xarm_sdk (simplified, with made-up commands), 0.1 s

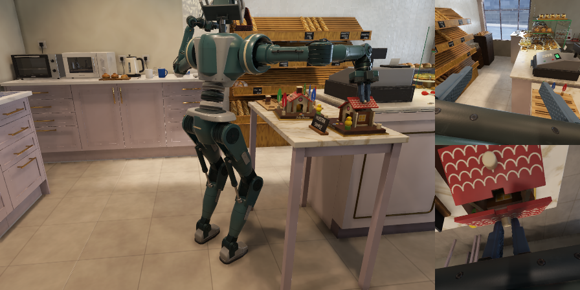R 285 -636 1003, -20 -28 -94, 81 -58 0, 14. L 363 352 1353, 91 -39 -12, -41 -88 -24, 110. Base. Camera -1009 -1085 1226, 64 69 -34, 73 -68 -1
right.set_servo_cartesian([285.2, -635.8, 1002.5, 179.8, 20.2, 54.2])
right.set_gripper_position(111)
left.set_servo_cartesian([363.1, 351.8, 1353.2, -116.4, -74.4, -87.5])
left.set_gripper_position(850)
base.move(0.0, 0.0, 0.0)

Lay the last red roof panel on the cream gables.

right.set_servo_cartesian([284.3, -635.5, 991.5, 180.3, 20.4, 54.4])
right.set_gripper_position(90)
left.set_servo_cartesian([363.1, 351.9, 1353.1, -116.4, -74.4, -87.5])
base.move(0.0, 0.1, 0.0)
